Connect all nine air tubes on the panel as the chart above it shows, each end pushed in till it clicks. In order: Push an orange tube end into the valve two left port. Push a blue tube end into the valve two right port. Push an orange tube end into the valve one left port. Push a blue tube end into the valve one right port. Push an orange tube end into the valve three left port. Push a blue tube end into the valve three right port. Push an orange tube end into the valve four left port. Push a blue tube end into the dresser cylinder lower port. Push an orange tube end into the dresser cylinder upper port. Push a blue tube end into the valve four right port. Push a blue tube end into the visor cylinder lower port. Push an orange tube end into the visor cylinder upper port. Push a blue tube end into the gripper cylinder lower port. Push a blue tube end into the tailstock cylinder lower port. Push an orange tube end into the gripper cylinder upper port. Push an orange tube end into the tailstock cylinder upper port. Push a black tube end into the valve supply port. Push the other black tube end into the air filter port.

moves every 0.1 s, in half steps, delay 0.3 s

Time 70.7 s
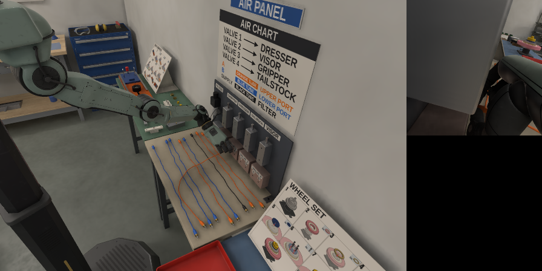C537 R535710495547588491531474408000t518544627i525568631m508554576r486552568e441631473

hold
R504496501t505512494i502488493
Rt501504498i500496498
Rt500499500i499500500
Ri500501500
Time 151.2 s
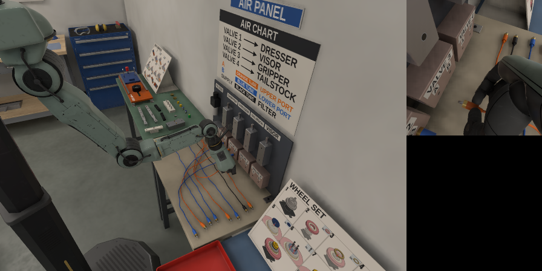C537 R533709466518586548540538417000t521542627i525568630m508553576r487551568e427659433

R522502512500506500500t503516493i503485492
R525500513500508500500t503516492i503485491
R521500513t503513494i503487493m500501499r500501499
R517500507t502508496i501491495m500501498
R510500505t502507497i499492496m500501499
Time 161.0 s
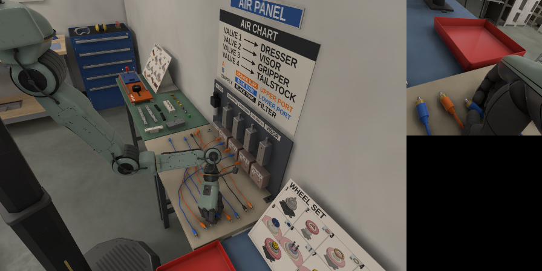C537 R517721401527595486457499410004t522538628i524569631m508553590r487548580e426660424

R501500502m500500496
Rt501507498m500500496r500500497
Ri501494497m500500496r500500497
Rt502505499i501496498m500500496r500500497
Rt501505499i501495498m500500496r500501497
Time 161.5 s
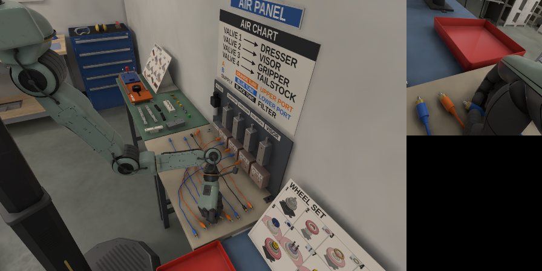C537 R517721401527595486457499410001t521540628i525566630m508553585r487548576e426660424

Rt501504499i500497499m500500496r500501497
R499502498m500501497r500501497
R499504498r500501498
R499504498i501496498
Rt501505499i501495498r500501499
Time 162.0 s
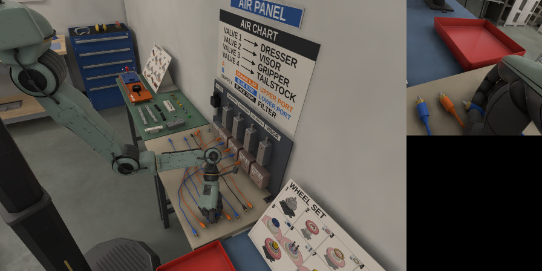C537 R517721401527595486457499410001t521540628i525567631m508553579r487549571e426660424

Rt501506498m500500499r500501499
R499504498t501507498i501494497r500501499
R499502498t501508497i501493496m500500499r500501499
R499496498t502508497m500500499
R502488499500498500500
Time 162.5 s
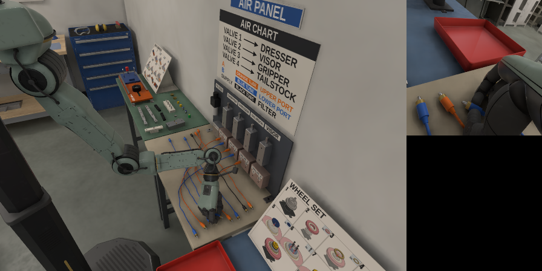C537 R517721401527595486457500410001t521540628i525566631m508554577r486551569e426660424

R502476501502496499500t502505499i501495498r500500499
R502466501502494499500t502503499i501496498
R504456505502490499500m500500501r500499501
R504448507504488499500t501504499m500500502r500499502
R505436511506482498500
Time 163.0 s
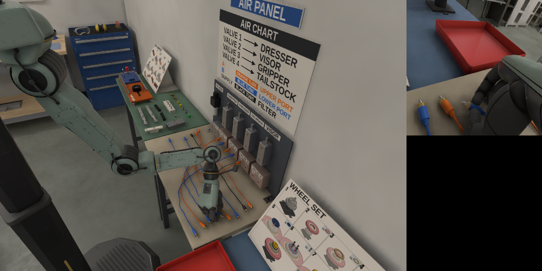C537 R517717401528595488459500409001t521540628i525567631m508554576r486552567e425661424

R508426514506478498500t501505498
R508422520506476498500
R511420528507472496500m500500499r500500499
R511422536507472496500t501506498i501495497r500501499
R511428545506472498500t501507498i501494497m500500498
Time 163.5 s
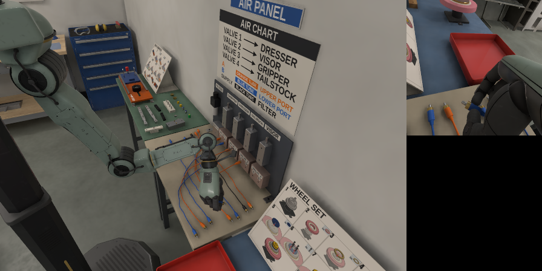C537 R519698405531595498477506403001t522540628i525567631m508554578r487551569e422662423

R514440554506474498500t501507497i501493496r500501499
R517452562508474498500t502508497
R519470569508474498500
R521486571508474498500
R524508572508474498500t502505498i501495497
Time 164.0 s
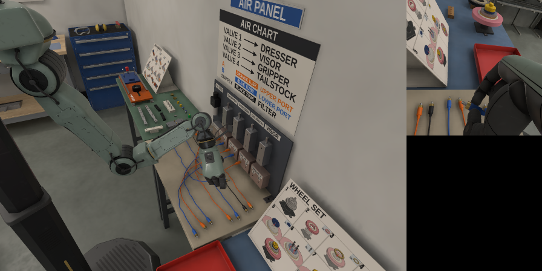C537 R522680417532594511500511401000t521541628i525566631m508554576r486552568e423661425

R524526572508474498500t502506498i501494497
R525540568508474498500t502507497
R525552563510474497500i502492496
R527562555508478498500
R527570548505482496500
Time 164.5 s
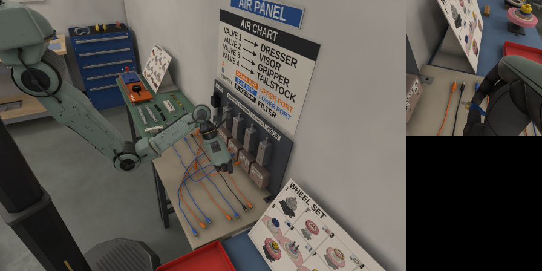C537 R528681438529593525525517405000t521541628i525567631m508554576r486552568e425660429

R525572542505488496500
R523570535
R523564527502498499500
R520556519
R514540512
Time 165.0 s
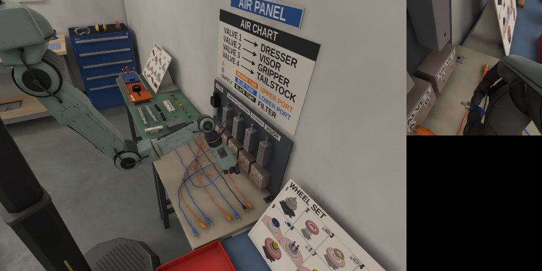C537 R536699452525591534541522411000t521541628i526566631m508554576r486552568e425660431

R508526506
R503512503
R500504500t502505498i500495498
Rt502503499i500497499
Ri500497498m500500501r500499501
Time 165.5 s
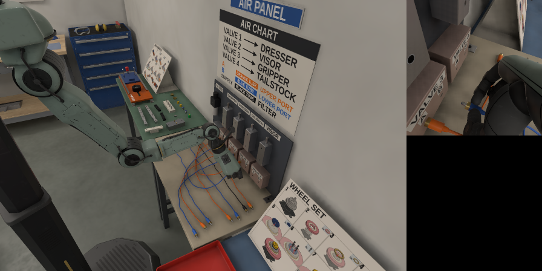C537 R540710456525591534542522412000t521541628i526566631m508554576r486552568e428658433

Rm500500502r500499502
R502500499t501505498i500496497
R507500504t502507497i501493496
R515498508499502498500t502508497i502492496r500500499
R522498510t502509497m500500499
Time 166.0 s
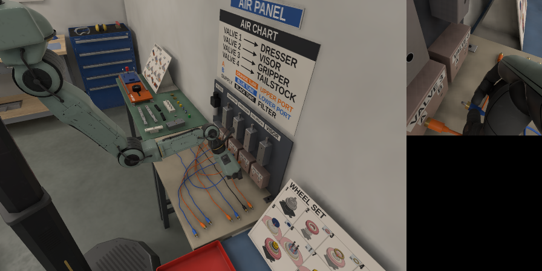C537 R540711456525590534542522412001t522541629i525567631m508554578r487551569e428658433

R522498512i501492496
R520498511m500500498r500501499
R515498508
R512498505
R509498503
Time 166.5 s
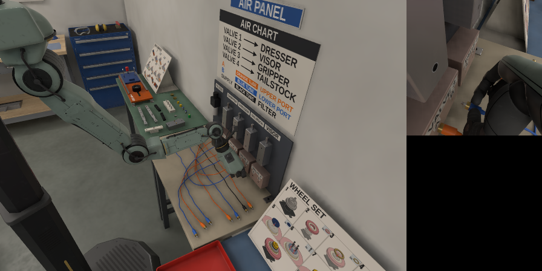C537 R545710459526590534541522411000t522541628i525566631m508554577r487551568e432656435

R507500504
R507500504
R507498504
R507498504
R507498504t503509496i502491495
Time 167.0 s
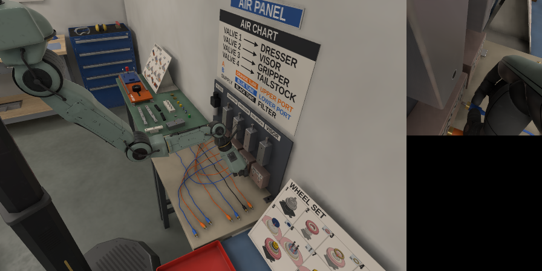C537 R548710460526590534541522411000t521541629i525566631m508554576r486552568e436653436

R509498503t503511495i502489494
R514496506t503512494i502488493
R517496507500500500500t504514493i503486492
R517498509t505515493i503485491
R520498511t506517492i504483490
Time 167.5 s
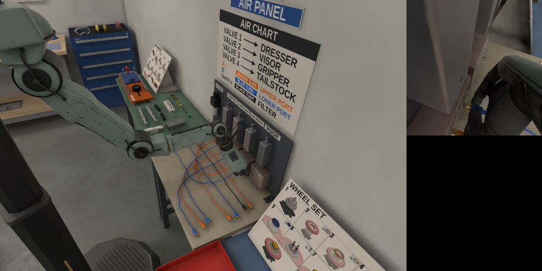C537 R549710461526590534541521411000t520542628i525566631m508554576r486552568e437652437

Rt505517492
hold
R511498507i504483489
R506498505
hold
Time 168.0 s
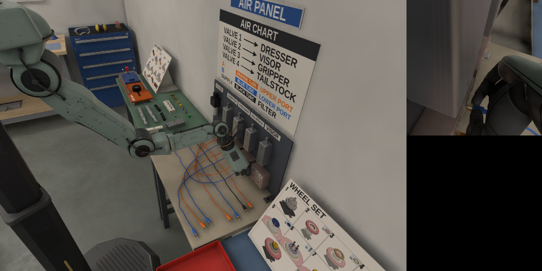C537 R550710461526591534541521411000t518542628i525566631m508554576r486552568e439651438

hold
R502498506
R500498506
R504498507
R507498508
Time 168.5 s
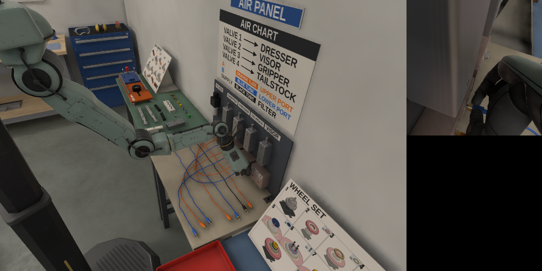C537 R550710461526590534541521411000t518543628i525566631m508554576r486552568e438651437

R512498511
R514496512
R519496513
R521496513
R516498510
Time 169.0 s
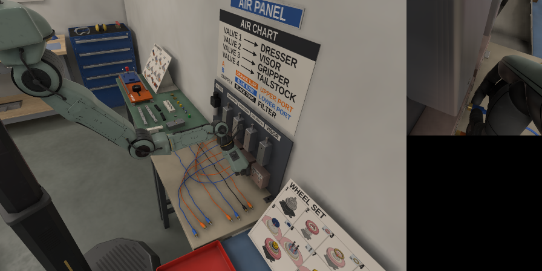C537 R550710461526591534540521411000t518543628i525567631m508554576r486552568e439651438

hold
hold
R514500511
R509498510
R506498506
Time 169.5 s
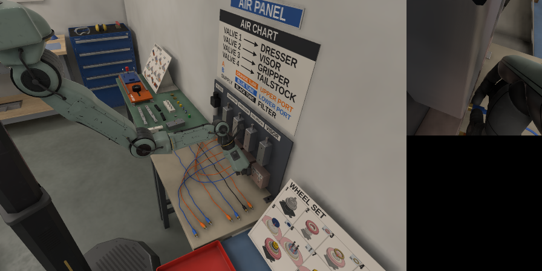C537 R551710462526591534540521411000t518543628i525567631m508554576r486552568e440650438

R506498505
R506498506
hold
R506498506
Rt505512494i503487492
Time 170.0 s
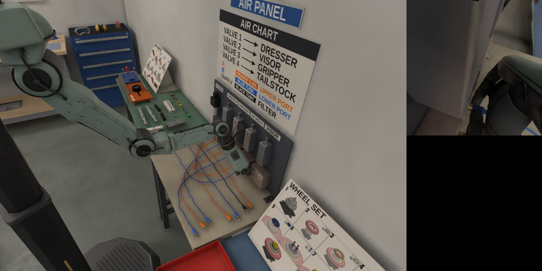C537 R551710462526590534540521411000t518543628i525567631m508554576r486552568e439650438

Rt502504498i501495498
Rt499500500i499500500
Rt499499500i498500500
Rt500499500i499501500
Rt501499500
Rt501497500i500503500
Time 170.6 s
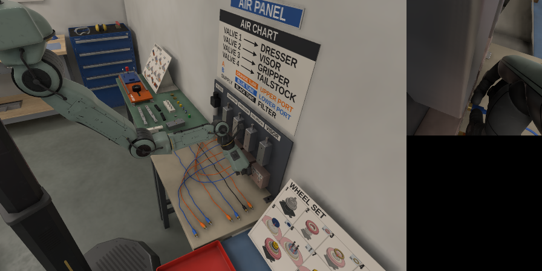C537 R551709462526590534540521411000t518542628i525567632m508554576r486552568e440650438

Rt502493501i499509499m500499504r500498503
Rt502494501i499510499m500498508r500497507
Rt503498500i499509499m500498509r500497508
Rt502501500m500500508r500499507
R499496496m500501505r500500505
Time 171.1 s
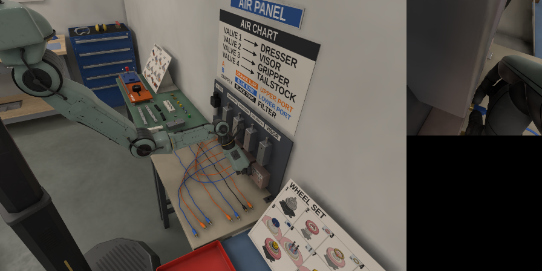C537 R551709462526590534541521411008t519536628i524574630m508553578r487551570e440650438

R494492494i500502500m500501504
R489486491t501504498i500496499m500501500r500500499
R484482488498498501500t501508497i501492498m500500496r500500496
R479476485498496501500t501499501i500500501m500500501r500500501
R476472484496490501500t500497502i500500502
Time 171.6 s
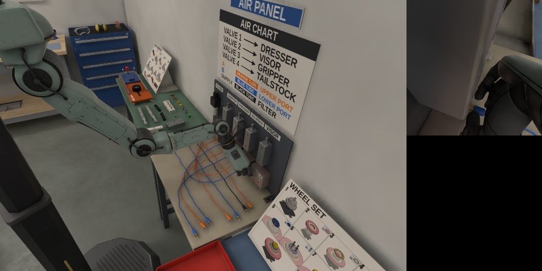C537 R551709462526590534541521411011t522536629i523581630m508552588r487549579e439651438

R478472482492482500500t500497501i500499501m500500502
R482474481488476502500t500505497i501492497m500500497r500500498
R483476478486472502500t500500499i500499500m500500501r500500501
R486476475484470501500t500498501
R489478470484468501500t500496502
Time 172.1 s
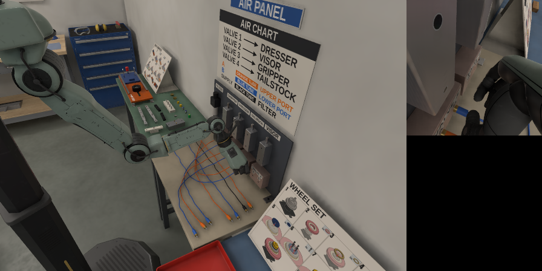C537 R545701457522592532550517415007t522538628i524575630m508552589r487549579e432656434

R493478469485468500500
R496482466486468502500i500501500
R499484463484468501500
R501488462484468501500
R505492461484468501500
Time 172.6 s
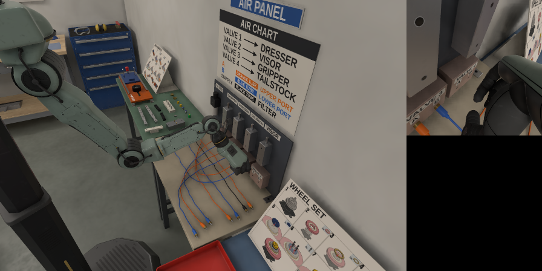C537 R541695450514596524571507430008t522537628i524575630m508552590r487549580e428658430

R507494460485468500500
R507496462485470500500
R512498463485472500500
R512500463486472502500
R512504465486470502500
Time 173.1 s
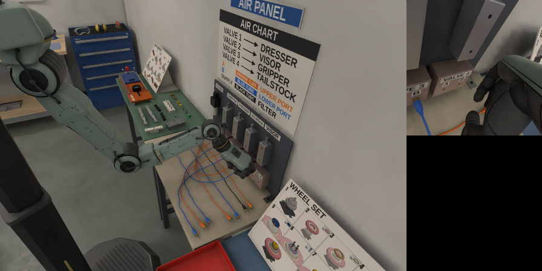C537 R542692437507599511590499457008t522537629i524576630m508552590r487549580e427660424

R515506466485470500500
R515508466485470500500
R515510466485470500500
R515512466485470500500
R515514468485468500500
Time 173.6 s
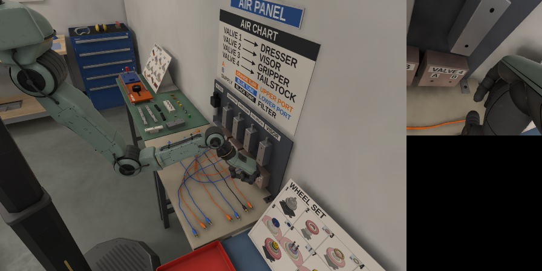C537 R546693427504600498599496485008t522537629i524576630m508552590r487549580e430659420

R516518470485468500500
R515520473485470500500
R515522474485470500500
R514526477485472500500
R511532480489478499500
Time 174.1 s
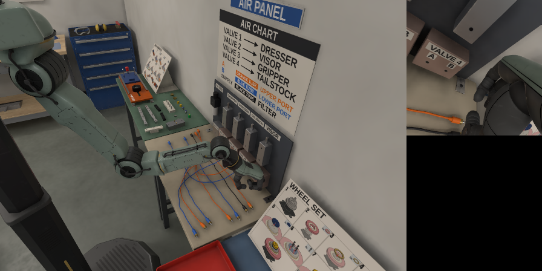C537 R550697418505599486599497513008t522537629i524576630m508552590r487549580e433657417

R508536485491484498500
R505530490496490499500
R503522495
R501510498
hold
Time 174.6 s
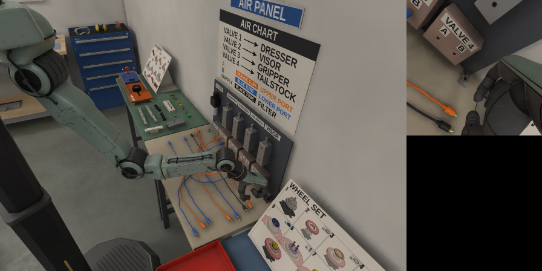C537 R553706412509597476593500537008t522537629i524576630m508552590r487549580e436655414

R500500500
hold
R501502502
R500512508497496503500
R500524515496494507500
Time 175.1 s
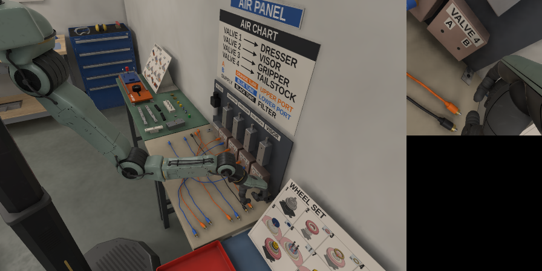C537 R554708411510597476593500537008t522537629i524576630m508552590r487549580e436655414

R500530515497494509500
R502530512496494507500
R500528506
R501522502
R502516501
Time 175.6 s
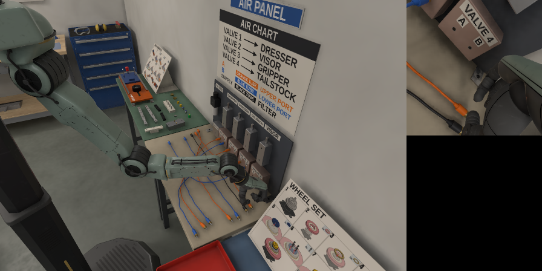C537 R554714414505596473591507542008t522537629i524576630m508552590r487549580e440653415

R507510504
R512506507
R515502508
R515498508
R515498508
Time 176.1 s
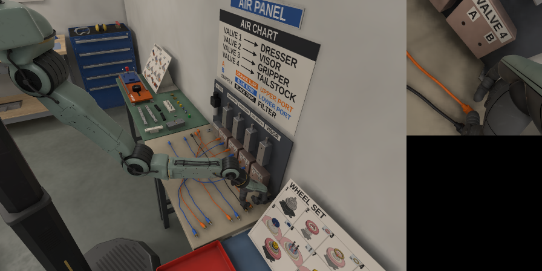C537 R555719415505596473591507542008t522537629i524576630m508552590r487549580e441652415

R512502507503500495500
R510508505507500488500
R504510501507500483500
R501508498507500483500
R499506498505500488500
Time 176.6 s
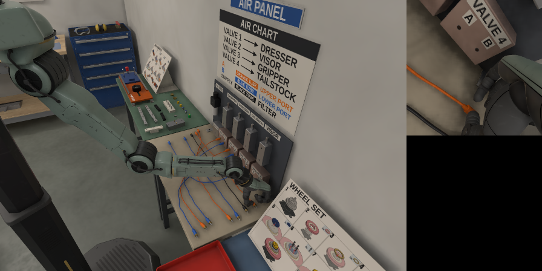C537 R560719417509597476591502542008t522537629i524576630m508552590r487549580e444650415

hold
R501504502
hold
R500504500t500500501
hold
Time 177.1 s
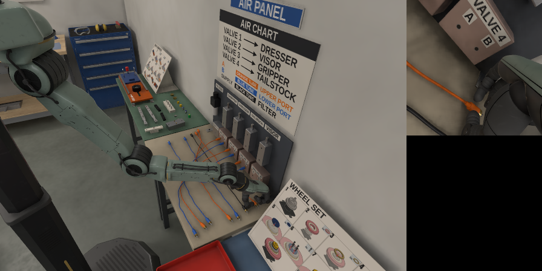C537 R560720417517596479591493542008t522537628i524576630m508552590r487549580e440653415

hold
R501504502t500500501i500499500
R500504500t500503500i500496500
Rt500504500i500495500
Ri500495500
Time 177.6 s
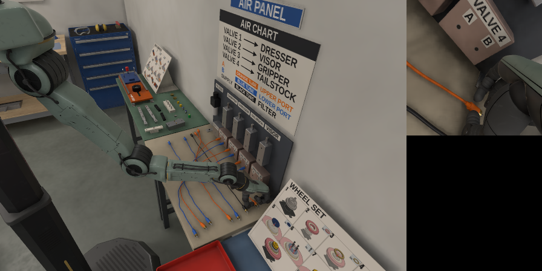C537 R560720417517596479591493542008t522537628i524576630m508552590r487549580e440653415

Ri500496500
Rt500502501i500496501
Rt500502500i500496500
Rt500500499i500499499m500500499r500500499
Rt501503498i501497498m500500497r500500497
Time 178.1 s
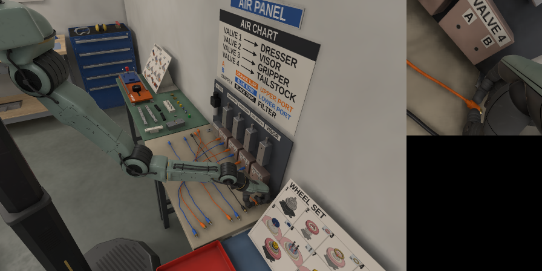C537 R560720417517596479591493542001t522541628i524570630m508552590r487549580e440653415

Rt501506497i501495497m500499496r500500496
Rm500500496r500500496
Rt501506498i501493498m500500496r500500497
Ri501493497m500500496r500500497
R499502502m500500496r500500497
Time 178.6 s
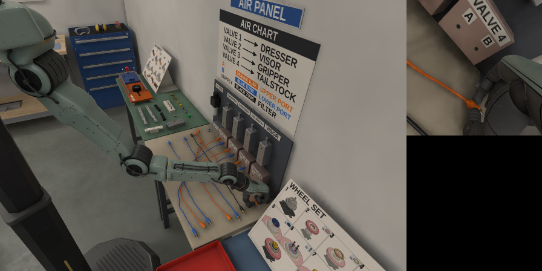C537 R560720417517596479591493542000t522542628i525569630m508552586r487549577e440653415

Rt501506498m500500496r500501497
Ri501493497m500500496r500501497
hold
R496500501m500501497r500501497
R492498502
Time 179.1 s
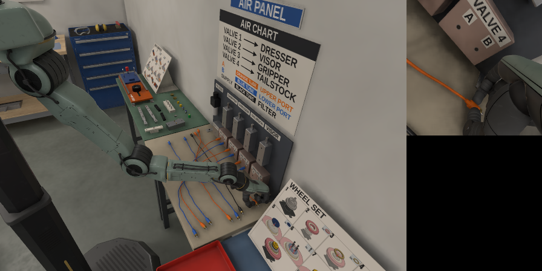C537 R560720417517596479591493542000t522542628i524568630m508552580r487549572e440653415

R485492505
R480484508500498500500t500504498i501495497m500501499r500501499
R472478513501496502500t500502499i501497498
R465478517501494502500t500503499i501496498m500500501
R458480521499492502500i501495498m500500501
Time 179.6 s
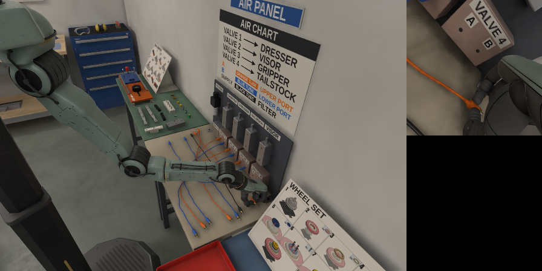C537 R558719418517596479591493542000t522542628i524568631m508553576r487551568e438654415

R453482525499488504500t501505498i501495497
R450486530499484504500t501506498i501494497m500500499
R447492533499484504500i501493496
R446496535499484504500t501507497
R446498535500484506500
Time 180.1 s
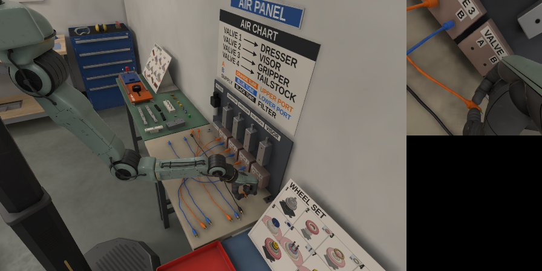C537 R547713424517597480587495550000t522542628i525568631m508554577r486552568e428660416

R446502535500484506500
R445506533499484504500
R444508529499486504500
R447508524501488504500
R461510510501492502500
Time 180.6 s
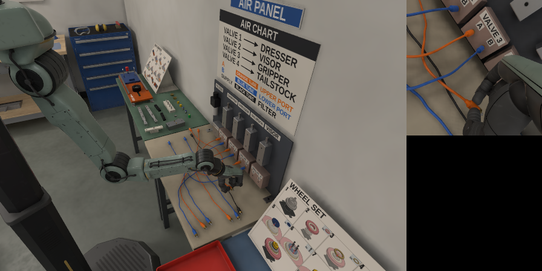C537 R532713433517597482578498562000t522542628i524568631m508554576r486552568e417664418

R480512496
R504510478t500505498i501494497
R524508463501500502500t500503499i501496498
R537506457t500502499i501497498m500500501
R541506456m500500502r500500501
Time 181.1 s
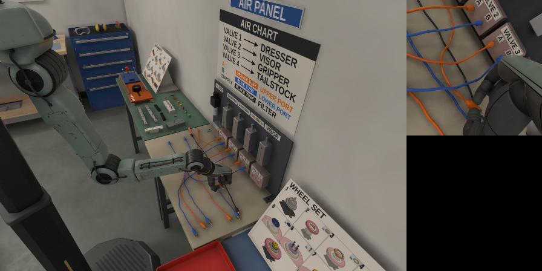C537 R522716436516597483573500568000t522542628i524568631m508554576r486552568e408667418

R539506457t500503499
R538506459i500496498
R529508470t501505498i501495497m500500499
R519510480i501494497r500500499
R509508487i501495497
